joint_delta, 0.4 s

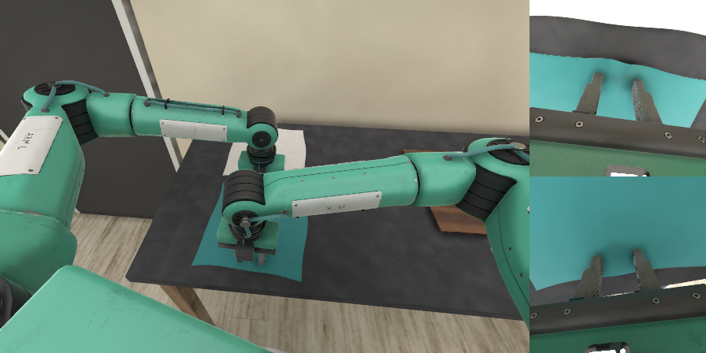R joints 87 -3 -98 109 -95 83 -78, 343 140 13, -1 0 -100, 20 -98 0, 39. L joints 89 44 -99 111 85 -81 78, 537 185 14, 1 -1 -100, 19 -98 1, 38. Torso joints 528. Base. Head 20 46. Camera 130 29 520, 65 24 -72, 34 -94 0

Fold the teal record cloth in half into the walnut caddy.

R498502499503493495502493 L499499500498500500500495 B500500500
